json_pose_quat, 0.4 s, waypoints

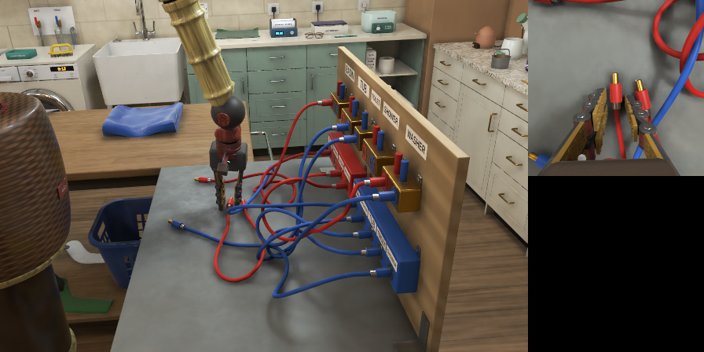R 567 175 28, -5 20 -98, 99 -15 -8, 27. Base. Camera 593 -995 664, 5 90 -44, 100 -8 -4
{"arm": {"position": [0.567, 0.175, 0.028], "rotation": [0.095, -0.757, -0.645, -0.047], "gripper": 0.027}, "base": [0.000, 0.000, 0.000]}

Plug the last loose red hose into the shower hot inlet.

{"arm": {"rotation": [0.095, -0.756, -0.645, -0.047], "gripper": 0.000}}
